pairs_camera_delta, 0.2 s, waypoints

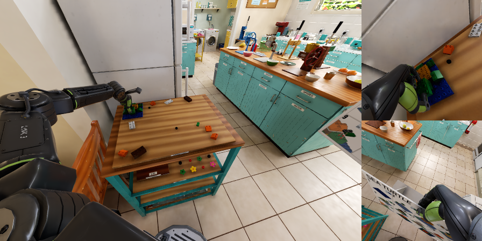R 642 -35 147, -35 53 77, 93 12 34, 0, tips 15 40 124, 20 53 126, 4 54 126, -14 51 121, -27 51 109. L -321 -72 782, 0 74 67, 25 65 -72, 20, tips 17 -22 107, 17 -70 108, 6 -44 67, -10 -41 60, -21 -41 54. Base. Head 24 41. Camera 1361, 0 -75 -66

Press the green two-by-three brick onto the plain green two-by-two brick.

R: position x=+0 y=-1 z=+0 rotation rx=+0.0 ry=-0.1 rz=+0.1 grip=+1 thumb thumb_x=+2 thumb_y=+18 thumb_z=-7 index index_x=+0 index_y=-15 index_z=-6 middle middle_x=+0 middle_y=-1 middle_z=+0 ring ring_x=+1 ring_y=-2 ring_z=-1 little little_x=+0 little_y=+0 little_z=+0 | L: position x=-1 y=-2 z=-2 rotation rx=-0.1 ry=+0.0 rz=+0.0 grip=-3 thumb thumb_x=+0 thumb_y=-1 thumb_z=-1 index index_x=+1 index_y=+3 index_z=-1 middle middle_x=+0 middle_y=+0 middle_z=+0 ring ring_x=+0 ring_y=-1 ring_z=+0 little little_x=+1 little_y=+0 little_z=+0 | base forward=+0 left=+0 turn_left=+0.0 | head pan=-0.5 tilt=+0.0
